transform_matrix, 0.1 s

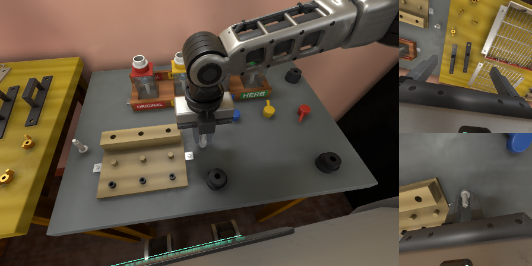R 342 -69 836, 0 0 -100, -6 -100 0, 19. L 412 372 1106, 0 0 -100, 0 100 0, 110. Base. Head -11 56. Camera 110 -14 1209, 55 -11 -83, -20 -98 0
right matrix: 0.998 -0.056 -0.003 0.342 -0.056 -0.998 0.000 -0.069 -0.003 0.001 -1.000 0.836; gripper: 0.019
left matrix: -1.000 -0.001 0.000 0.412 -0.001 1.000 0.000 0.372 0.000 0.000 -1.000 1.106; gripper: 0.110
base: 0.000 0.000 0.000
head: -0.199 0.979

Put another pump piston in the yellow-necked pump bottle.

right matrix: 0.998 -0.055 -0.002 0.342 -0.055 -0.998 0.000 -0.069 -0.002 0.001 -1.000 0.836; gripper: 0.008
